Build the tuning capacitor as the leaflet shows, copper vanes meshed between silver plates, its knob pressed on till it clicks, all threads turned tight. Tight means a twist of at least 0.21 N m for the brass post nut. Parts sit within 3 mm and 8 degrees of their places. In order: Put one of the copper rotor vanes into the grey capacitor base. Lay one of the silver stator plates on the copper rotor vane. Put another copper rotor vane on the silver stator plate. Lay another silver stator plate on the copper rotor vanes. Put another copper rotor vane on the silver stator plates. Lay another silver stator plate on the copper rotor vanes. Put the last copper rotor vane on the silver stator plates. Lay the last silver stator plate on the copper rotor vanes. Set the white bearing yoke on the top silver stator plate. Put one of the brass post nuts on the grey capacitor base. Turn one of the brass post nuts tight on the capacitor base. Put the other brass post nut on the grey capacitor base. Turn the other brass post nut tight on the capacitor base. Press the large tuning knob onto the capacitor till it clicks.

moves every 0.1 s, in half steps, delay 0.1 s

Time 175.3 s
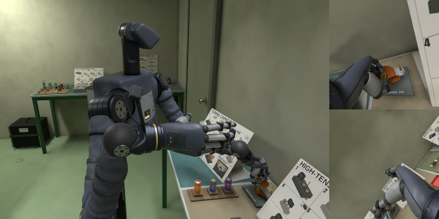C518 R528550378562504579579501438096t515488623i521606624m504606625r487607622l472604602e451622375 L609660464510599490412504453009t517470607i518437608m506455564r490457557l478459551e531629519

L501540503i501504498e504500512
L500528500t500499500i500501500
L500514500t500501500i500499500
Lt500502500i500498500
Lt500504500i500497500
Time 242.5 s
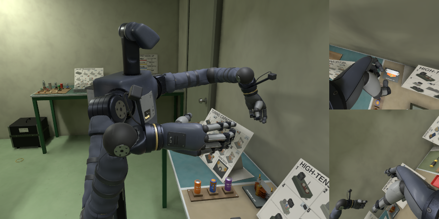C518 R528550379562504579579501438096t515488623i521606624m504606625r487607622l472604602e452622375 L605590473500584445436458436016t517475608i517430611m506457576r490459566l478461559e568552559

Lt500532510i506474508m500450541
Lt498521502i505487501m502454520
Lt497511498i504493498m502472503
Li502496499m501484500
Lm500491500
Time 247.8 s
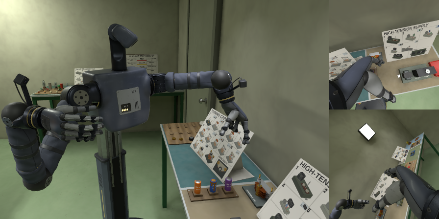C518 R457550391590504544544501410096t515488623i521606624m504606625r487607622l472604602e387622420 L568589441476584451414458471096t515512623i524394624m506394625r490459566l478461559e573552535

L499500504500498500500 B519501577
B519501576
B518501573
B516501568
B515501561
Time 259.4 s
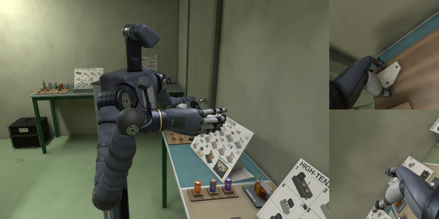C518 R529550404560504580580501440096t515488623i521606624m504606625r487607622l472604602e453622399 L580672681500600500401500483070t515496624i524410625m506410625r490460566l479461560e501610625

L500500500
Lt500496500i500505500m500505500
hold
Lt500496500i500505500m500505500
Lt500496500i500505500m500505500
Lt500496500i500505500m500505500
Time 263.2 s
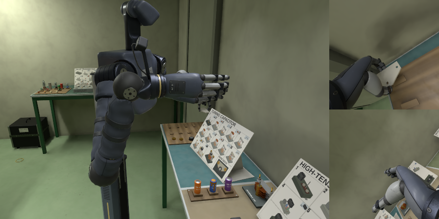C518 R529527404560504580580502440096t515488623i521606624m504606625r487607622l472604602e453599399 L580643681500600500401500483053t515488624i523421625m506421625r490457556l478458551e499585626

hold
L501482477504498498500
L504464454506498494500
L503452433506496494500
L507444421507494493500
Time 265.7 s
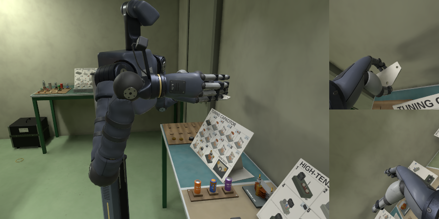C518 R529527404560504580580501440096t515488623i521606624m504606625r487607622l472604602e453599399 L591591595538592514417540461053t515488624i525421626m507421625r490457556l478458551e494608602

B500500497
B500500488
B500500474
L499498497 B500500459
R495500497 L500498496500502500500 B500500448
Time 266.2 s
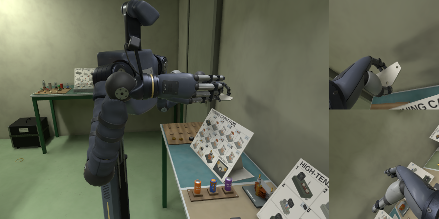C518 R523527401564504577577501436096t515488623i521606624m504606625r487607622l472604602e449599399 L595592588538592512415540465053t515488624i525421626m507421625r490457556l478458551e497608601

B500500439
L499500497t502487499i499506499m499506499 B500500432
R498500499 L499500497 B500500427
B500500425
B500500426
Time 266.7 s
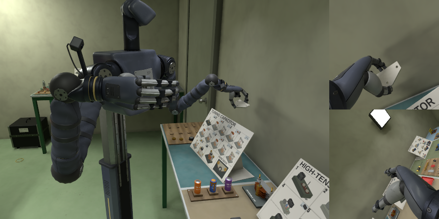C518 R497527388579504561561502421096t515488623i521606624m504606625r487607622l472604602e422599403 L609592554540592503409540486053t515489624i524421625m506421625r490457556l478458551e517608588

B500500430
B500500437
B500500445
B500500456
R504500502 L502500504 B500500468
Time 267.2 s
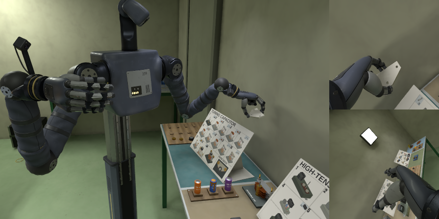C518 R462527380593504537537502407096t515488623i521606624m504606625r487607622l472604602e396599414 L614591511539592492409540510053t516489624i524421625m506421625r490457556l478458551e534608569

B500500482
L500500504
R504498502 L500500504
hold
R500500500
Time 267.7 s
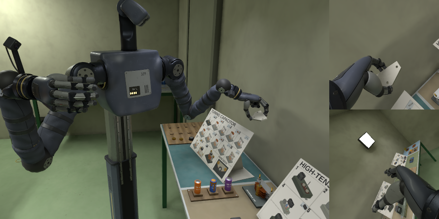C518 R456527380594504533533502406096t515488623i521606624m504606625r487607622l472604602e390599418 L614591504539592491410540514053t516489624i524421625m506421625r490457556l478458551e537608564

hold
hold
hold
hold
L506514468498500500500
L512532434494498500500
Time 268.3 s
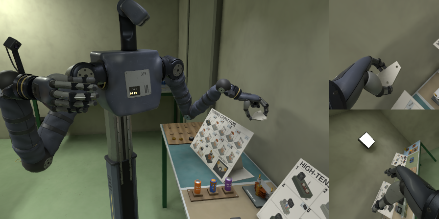C518 R456527380594504533533501406096t515488623i521606624m504606625r487607622l472604602e390599418 L614592505539592490409540514053t516489624i524421625m506421625r490457556l478458551e537608564

L516544414494498502500t500487499
L515552408494496506500
L511564410494494510500
L508574420496492514500
L502582434500488522500
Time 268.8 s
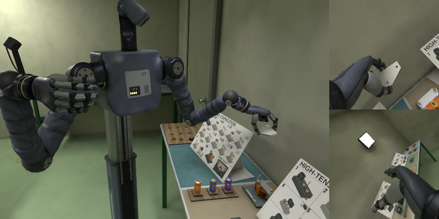C518 R456527380594504533533502406096t515488623i521606624m504606625r487607622l472604602e390599418 L618605483535593487407536509053t515489624i524421625m506421625r490457556l478458551e539613548

L496590446502484526500e496506434
L492596456504482530500e496504442
L490598468506482532500
L490592474508484528500
L490586480508486524500
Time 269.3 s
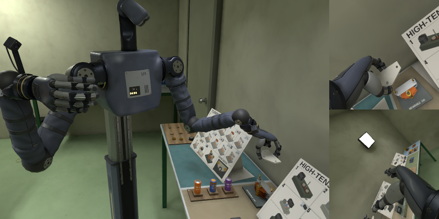C518 R456527380594504533533502406096t515488623i521606624m504606625r487607622l472604602e390599418 L616630469512599493401512496053t515489624i524421625m506421625r490457556l478458551e537614530

L494572486506490516500e508494482
L496556494504494510500e518494506
L500532500e512496510
L500514502e502500504
Le500500502
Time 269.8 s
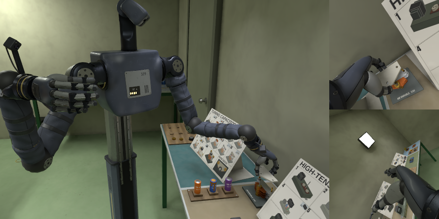C518 R456527380594504533533502406096t515488623i521606624m504606625r487607622l472604602e390599418 L614647466499600499401499488053t515489624i524421625m506421625r490457556l478458551e539613526

hold
hold
hold
L500512496
L498522492500498498500
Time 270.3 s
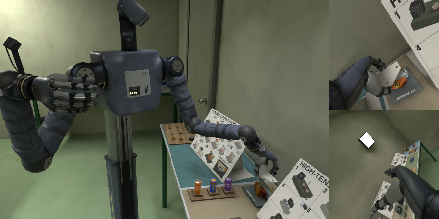C518 R456527380594504533533501406096t515488623i521606624m504606625r487607622l472604602e390599418 L614648466499600499401499488053t515489624i524421625m506421625r490457556l478458551e539613526

L496526492
L496526494
L498524496
L500518500
L500510500
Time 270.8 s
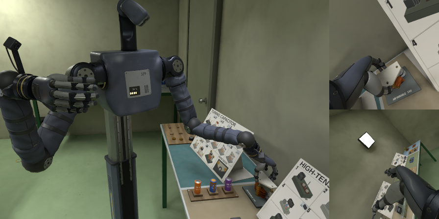C518 R456527380594504533533502406096t515488623i521606624m504606625r487607622l472604602e390599418 L613654464500600499401499487053t515488624i524421625m506421625r490457556l478458551e538614525

hold
hold
hold
hold
L500510500502500500500
L500520500t500491499i499505499m501504499
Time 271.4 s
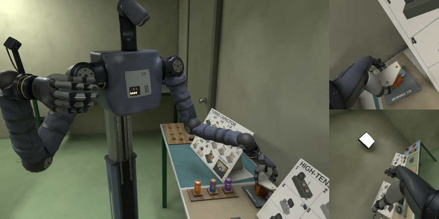C518 R456527380594504533533501406096t515488623i521606624m504606625r487607622l472604602e390599418 L613656464500600499401500487053t515488624i524421625m506421625r490457556l478458551e537614525

L500516500t500497500i500502500m500501500
L500508500t500501500i500499500m500499500
L500504500t500502500i500498500m499498500
Lt500503500i500497500m500497500
Lt500504500i500496500m500496500
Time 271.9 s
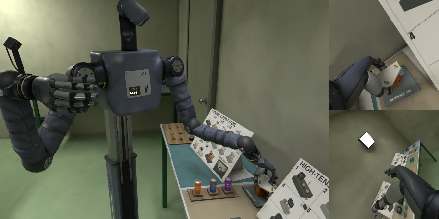C518 R456527380594504533533501406096t515488623i521606624m504606625r487607622l472604602e390599418 L613659464500600499401500487057t515490624i524419625m506419625r490457556l478458551e537614524

Lt500508500i500490500m500490500r500500503l500501503
Lr500501504
Lt500504500r500502507l501502506
Lr500501504l500501503
L500494502r500499503
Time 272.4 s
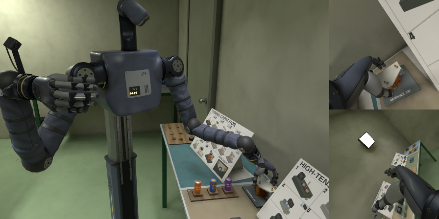C518 R456527380594504533533501406096t515488623i521606624m504606625r487607622l472604602e390599418 L613659464500600499401500487075t515498624i524409625m506409625r490459562l478460555e537614524

L500488502r500500502l500500502
L500480500r500500502
L500474500
L500468500r500501501l501500502
L500460502500502500500t500496500i500505500m500504500r500501502
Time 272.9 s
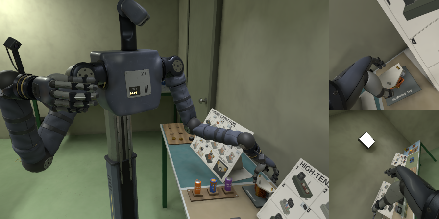C518 R456527380594504533533501406096t515488623i521606624m504606625r487607622l472604602e390599418 L613654464500600499401500487075t515498624i524409625m506408625r490459565l478460558e537614524

L496442514504510496500t500488500i500512500m500512500r500501501
L492426528506520490500i500512500m500512500e512498544
L490412536508526488500t500489500i500510500m500511500
L488402540510528486500t500497500m500505500
L488398542512530486500t500497500m500503500
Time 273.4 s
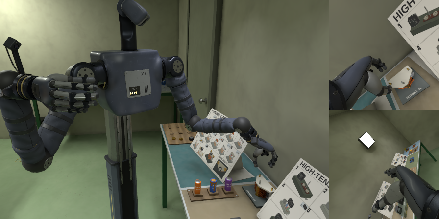C518 R456527380594504533533501406096t515488623i521606624m504606625r487607622l472604602e390599418 L612635470508600504400507503048t515485625i524423625m506422626r490460566l479461559e540613532

L488400542512530488500t500497500
L488402548512530488500t500499500i500501500m500502500
L486406556512532490500t500495499i499504499m500504499r500500499l500500499e534472568
L484416568512534492500t500498500i500501500m500501500r499500500l500501500
L482424580510536494500t500499500i500499500m501499500r500500501
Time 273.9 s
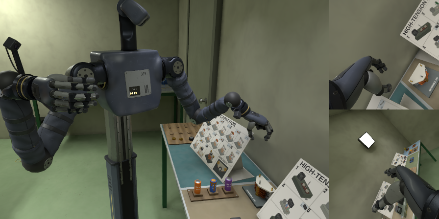C518 R456527380594504533533502406096t515488623i521606624m504606625r487607622l472604602e390599418 L609608484522597510407517533040t515481624i524426625m506426625r490460566l479461559e547609548

L481434590508536496500r500500501l500500501
L479444594506536498500m500499500
L477456600504536500500
L475466604504536502500e436486578
L471476606504534500500
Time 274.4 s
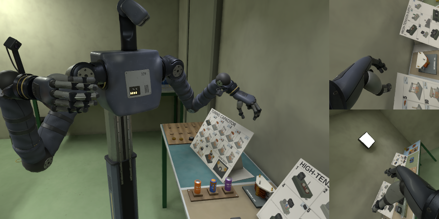C518 R456527380594504533533501406096t515488623i521606624m504606625r487607622l472604602e390599418 L604594507528596508422517561042t515481624i524425625m506425625r490460566l479461560e543600574

L467488606506534500500
L463502604508530500500
L459512602510526498500
L453524598510524498500
L449536592512522498500e390498509
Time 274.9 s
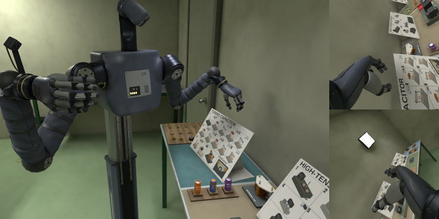C518 R456527380594504533533501406096t515488623i521606624m504606625r487607622l472604602e390599418 L594592535530595505444513582042t515481624i524425625m506425625r490460566l478461560e518599588

L447544586514518496500
L444548582514516496500
L444552582514516498500
L444554582514516498500
L444554582514516498500e418484478
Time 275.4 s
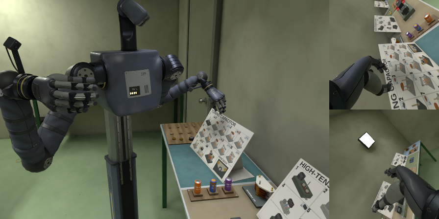C518 R456527380594504533533501406096t515488623i521606624m504606625r487607622l472604602e390599418 L579603559535593510459505591042t515481624i524425625m506425625r490460566l478461560e488596587

L444554580512514500500
L442556576510512502500
L442558574508508504500
L442560572504504506500
L442564570500502510500
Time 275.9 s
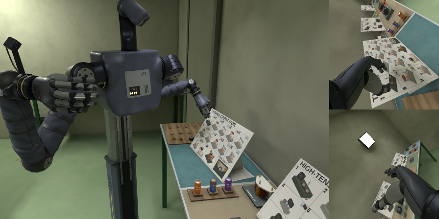C518 R456527380594504533533501406096t515488623i521606624m504606625r487607622l472604602e390599418 L562620582536592515471495595042t515481624i524425625m506425625r490460566l478461560e468591581

L440568566496498512500e478494488
L440570560494494516500e486498490
L442572554490490520500
L442576552486486522500
L442578550486484524500e504488516
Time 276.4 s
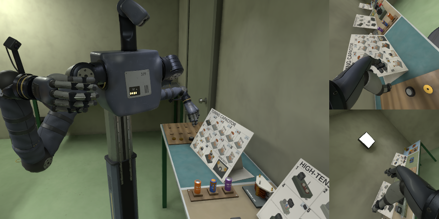C518 R456527380594504533533501406096t515488623i521606624m504606625r487607622l472604602e390599418 L545639599522597510466498594042t515481624i524425625m506425625r490460566l478461560e463589579

L442578548488484524500e504468534
L450574544490486522500e508458546
L456572536490488518500e516462548
L470562524494492512500e520480534
L484550514498496506500e520508508
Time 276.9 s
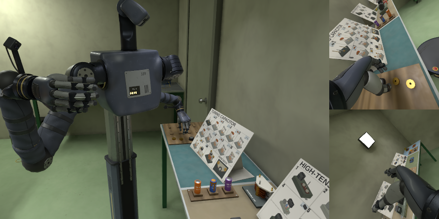C518 R456527380594504533533501406096t515488623i521606624m504606625r487607622l472604602e390599418 L531658609503600501455501589042t515481624i524425625m506425625r490460566l478461560e465582588

L496532504500498502500
L500516500
L500504500
hold
hold
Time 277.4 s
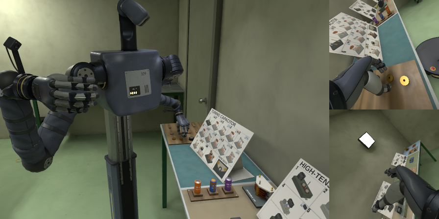C518 R456527380594504533533501406096t515488623i521606624m504606625r487607622l472604602e390599418 L529666611500600500453500588042t515481624i524425625m506425625r490460566l478461560e469584589

hold
L502512498
L504522496
L504528496
L502526498
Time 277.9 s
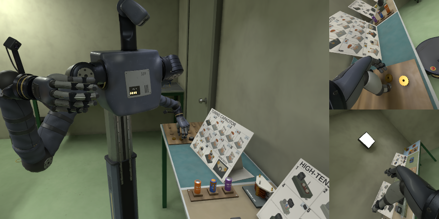C518 R456527380594504533533501406096t515488623i521606624m504606625r487607622l472604602e390599418 L530669610500600500453500588042t515481624i524425625m506425625r490460566l478461560e470585588

L500522500
L500516500
hold
hold
hold
Lt500495500i500504500m500505500
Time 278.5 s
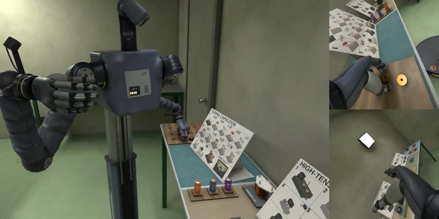C518 R456527380594504533533501406096t515488623i521606624m504606625r487607622l472604602e390599418 L530674610500600500453500588042t515481624i524425625m506425625r490460566l478461560e472587588

hold
Lt500495500i500504500m500505500
Lt500496500i500504500m500505500
Lt500496500i500504500m500505500
Lt500496500i500504500m500505500
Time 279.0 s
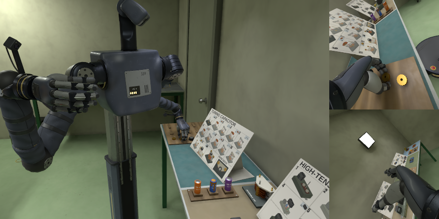C518 R456527380594504533533501406096t515488623i521606624m504606625r487607622l472604602e390599418 L530674610500600500453500588031t515477624i524430625m506431625r490460566l479461560e472587588

Lt500495500i500504500m500505500
Lt500495500i500504500m500505500
Lt500499500i500504500m501500500
Li500505500m500499499
Lt500495499i500501500m500503499
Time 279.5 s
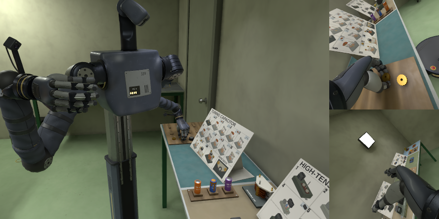C518 R456527380594504533533501406096t515488623i521606624m504606625r487607622l472604602e390599418 L530673610500600500453500588023t515474625i524436625m506436626r490460566l478461560e472587588

Lt501489497i499502499m500506498r500500498l500500498
Lt501486496i499503498m500507498r500500497l501500497
Lt501488497i499504498r500500497
L500498500i499505499r500500497l501499497
L500494500r500500497
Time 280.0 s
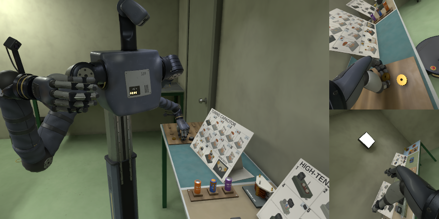C518 R456527380594504533533501406096t515488623i521606624m504606625r487607622l472604602e390599418 L530674610500600500453500588021t515472624i524436625m507437625r490460563l479461557e472587588

L500486500r500500497l500500498
L500478500t501488497r500500497l500500498
L500474500l500500498
L500472500i499506498m499507497r500499497l500499498
L500478502l500499498
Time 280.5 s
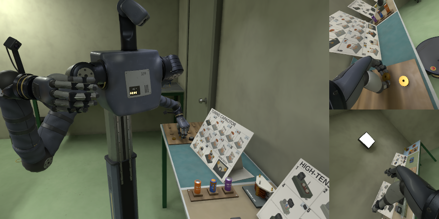C518 R456527380594504533533501406096t515488623i521606624m504606625r487607622l472604602e390599418 L530669610500600500453500588021t515472624i524436625m506437625r490460559l479460553e470585588

Lt501487497l500499498
Lr500499499
Ll500499499
Lr499499499
L502490490498500502500
L506472476496498502500e486480508
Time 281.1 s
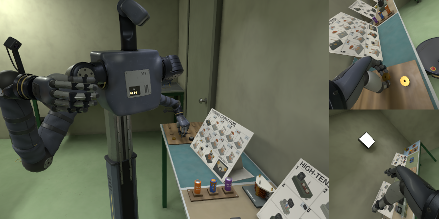C518 R456527380594504533533501406096t515488623i521606624m504606625r487607622l472604602e390599418 L530667610500600500453500588020t515472624i524436625m506437625r490458557l478458551e469584589

L512464454492498500500t500487497r500498499e478460516
L516466428488498500500e482450524
L519472410484496502500e488458520
L521476400482496504500t501485496i499506498m500508497e492474512
L523476396480496502500e496490504
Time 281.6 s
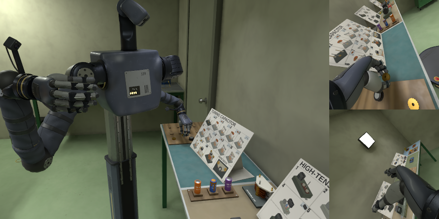C518 R456527380594504533533501406096t515488623i521606624m504606625r487607622l472604602e390599418 L533660598499600493452506588020t515472625i524436625m506437625r490457556l478458551e464574592

L525478394480496502500e498500498
L523478396480496502500e502504498
L523478396480496502500e504510496
L523478396482496504500
L527478396484494504500
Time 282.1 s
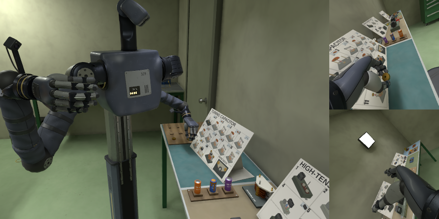C518 R456527380594504533533501406096t515488623i521606624m504606625r487607622l472604602e390599418 L539653569497597476449519584020t515472625i524436625m506437625r490457556l478458551e464574593

L531476398486492504500
L533472400490490506500
L537470400494486508500
L541468402498482510500
L543464404500480512500e550518518
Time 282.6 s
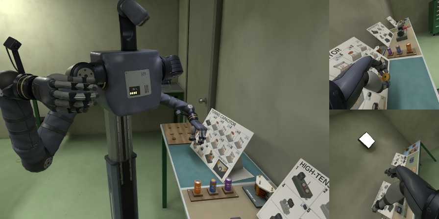C518 R456527380594504533533501406096t515488623i521606624m504606625r487607622l472604602e390599418 L548646538494593464440526576020t515472625i524436625m506437625r490457556l478458551e468580592

L545462404504476514500e556534506
L549460406508474514500e548568470
L553458408510472514500e556588448
L555458410512470514500e584584450
L555458410514468514500e604582439
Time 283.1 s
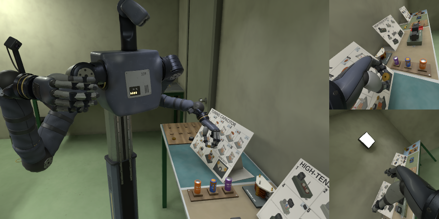C518 R456527381594504533533501406096t515488623i521606624m504606625r487607622l472604602e390599418 L561636512490594466423514562020t515472625i524436625m506437625r490457556l478458551e482594588

L557458412514468512500
L557460414514468512500
L557464416514466512500
L554472422514464510500
L550482432514464506500
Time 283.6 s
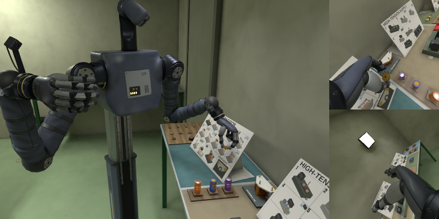C518 R457527381594504533533501406096t515488623i521606624m504606625r487607622l472604602e390599418 L577625488487596475407497537020t515472625i524436625m506437625r490457556l478458551e511614562

L548490442514464504500
L544498452514464504500e558500418
L540506460512464502500e558490444
L540514468512464498500e542490452
L538520476512464496500e524494448
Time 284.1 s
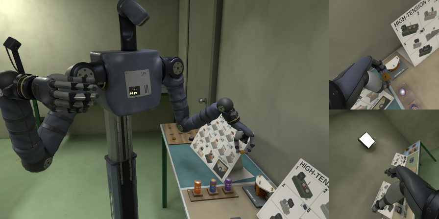C518 R456527380594504533533502406096t515488623i521606624m504606625r487607622l472604602e390599418 L588623474489598483401490506020t515472625i524436625m506437625r490457556l478458551e530617537

L536522478510464496500e514494448
L534524478508464496500e526490460
L534524480508462496500e532486466
L534524486508462496500e524488460
L532524490506462496500e512488454
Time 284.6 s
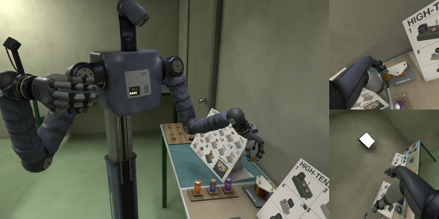C518 R456527380594504533533502406096t515488623i521606624m504606625r487607622l472604602e390599418 L600630467497600491406494467020t515472625i524436625m506437625r490457556l478458551e537614525

L528522492506462496500
L524520496506462498500
L522518502504462498500
L522516508504462498500
L518516512504462500500
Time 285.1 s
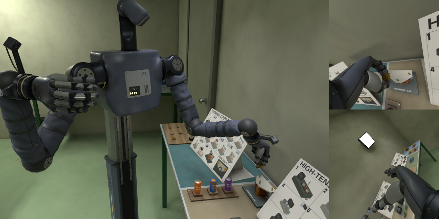C518 R456527380594504533533502406096t515488623i521606624m504606625r487607622l472604602e390599418 L608636466502600496423499436020t515472625i524436625m506437625r490457556l478458551e540611513

L516514518502462500500
L512512524500462502500
L510512528500462502500
L508512528502462502500
L508514528502464504500
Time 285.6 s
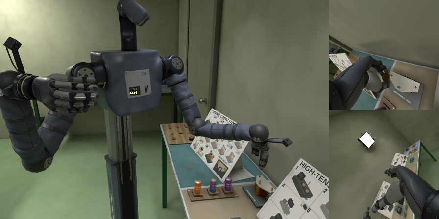C518 R456527380594504533533502406096t515488623i521606624m504606625r487607622l472604602e390599418 L612640471502600499451500413020t515472625i524436625m506437625r490457556l478458551e542607506

L506516528502466504500
L506522524502472502500
L504530516500480500500
L502530508500490500500
L500518502
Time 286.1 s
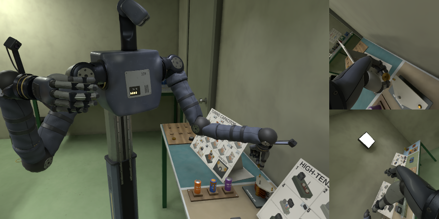C518 R456527380594504533533502406096t515488623i521606624m504606625r487607622l472604602e390599418 L613644477500600500476500403020t515472625i524436625m506437625r490457556l478458551e544605502

L500506500
L500502500500500500500
hold
hold
L502508498
